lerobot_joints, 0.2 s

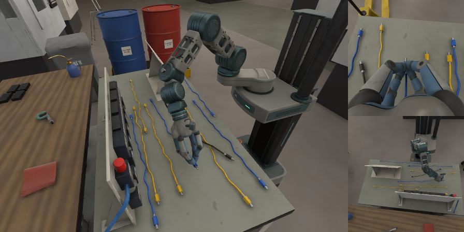R joints 25 -47 42 97 -41 23 83, 544 291 83, -8 62 -78, 77 -46 -44, 0, tips 0 -5 157, 10 0 159, 0 13 160, -14 0 160. Torso joints 583. Base. Camera 693 653 632, -18 -74 -65, -96 28 -6
{"j1.pos": 24.8, "j2.pos": -47.0, "j3.pos": 41.7, "j4.pos": 97.5, "j5.pos": -41.1, "j6.pos": 22.8, "j7.pos": 82.5, "grip.pos": 0, "thumb_x.pos": 0.0, "thumb_y.pos": -4.7, "thumb_z.pos": 156.8, "index_x.pos": 10.5, "index_y.pos": 0.0, "index_z.pos": 158.7, "middle_x.pos": 0.0, "middle_y.pos": 13.2, "middle_z.pos": 159.8, "ring_x.pos": -14.1, "ring_y.pos": 0.0, "ring_z.pos": 159.8, "t1.pos": 582.9, "forward.pos": 0.0, "left.pos": 0.0, "turn_left.pos": 0.0}

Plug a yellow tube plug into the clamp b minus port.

{"j1.pos": 18.8, "j2.pos": -47.3, "j3.pos": 43.9, "j4.pos": 95.2, "j5.pos": -38.9, "j6.pos": 20.3, "j7.pos": 85.8, "grip.pos": 0, "thumb_x.pos": 0.0, "thumb_y.pos": 20.3, "thumb_z.pos": 138.9, "index_x.pos": -30.0, "index_y.pos": 0.0, "index_z.pos": 126.0, "middle_x.pos": 0.0, "middle_y.pos": -29.9, "middle_z.pos": 125.3, "ring_x.pos": 29.7, "ring_y.pos": 0.0, "ring_z.pos": 125.2, "t1.pos": 583.0, "forward.pos": 0.0, "left.pos": 0.0, "turn_left.pos": 0.0}
